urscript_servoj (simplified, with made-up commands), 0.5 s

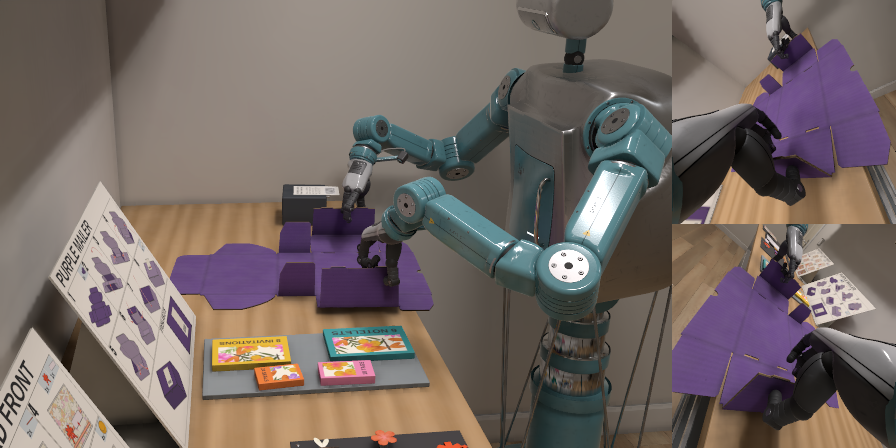R joints 24 45 -11 116 70 -77 -31, 456 -245 63, 9 3 -100, 50 86 7, 33, tips 16 14 109, 15 80 110, 6 44 74. L joints 50 39 -48 113 63 -67 -12, 473 101 63, 8 -4 -100, -41 91 -7, 32, tips 16 -15 108, 15 -80 110, 6 -44 74. Torso joints 276. Base. Camera 763 1417 627, -15 -93 -32, -99 15 2
right: servoj([0.4111, 0.7864, -0.1844, 2.0223, 1.2301, -1.3457, -0.5453])
right: rq_move(168)
right: set_thumb([0.016, 0.014, 0.109])
right: set_index([0.015, 0.080, 0.110])
right: set_middle([0.006, 0.044, 0.074])
left: servoj([0.8640, 0.6867, -0.8336, 1.9699, 1.0965, -1.1642, -0.2160])
left: rq_move(170)
left: set_thumb([0.016, -0.015, 0.108])
left: set_index([0.015, -0.080, 0.110])
left: set_middle([0.006, -0.044, 0.074])
set_torso([0.276])
set_base([0.000, 0.000, 0.0000])

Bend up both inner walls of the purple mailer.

right: servoj([0.2557, 0.8435, -0.0108, 1.8667, 1.4541, -1.2667, -0.8090])
right: rq_move(169)
right: set_thumb([0.015, 0.014, 0.109])
right: set_index([0.015, 0.080, 0.109])
right: set_middle([0.005, 0.044, 0.074])
left: servoj([0.7266, 0.8527, -0.7258, 1.9039, 1.3471, -0.9921, -0.4823])
left: set_thumb([0.015, -0.014, 0.108])
left: set_middle([0.006, -0.044, 0.075])
set_base([0.000, 0.000, -0.0001])
